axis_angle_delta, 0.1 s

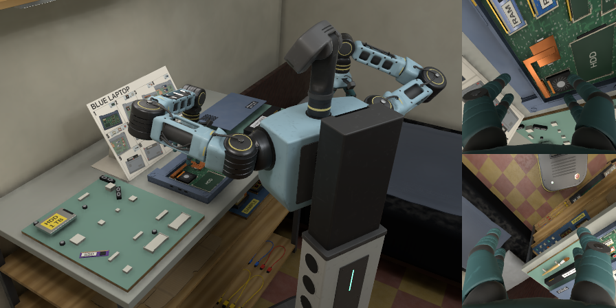R 300 -292 1043, 0 0 -100, 20 98 0, 112, tips 19 -66 131, 19 66 131, -19 66 131, -19 -66 131. L 484 210 897, 0 17 -99, -100 -7 -1, 86, tips 19 51 131, 19 -51 131, -19 -51 131, -19 50 131. Base. Camera -769 718 1740, 74 -41 -53, -48 -88 0

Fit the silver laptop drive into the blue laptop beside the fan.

right position: 0.0 0.0 0.0; ring: 0.0 0.0 0.0
left position: -1.7 8.7 0.0; rotation: -0.15 0.03 -0.99 12.1; gripper: 8.5; thumb: 0.0 0.0 0.0; index: 0.0 0.0 0.0; middle: 0.0 0.0 0.0; ring: 0.0 0.0 0.0
base: 0.0 0.0 0.0
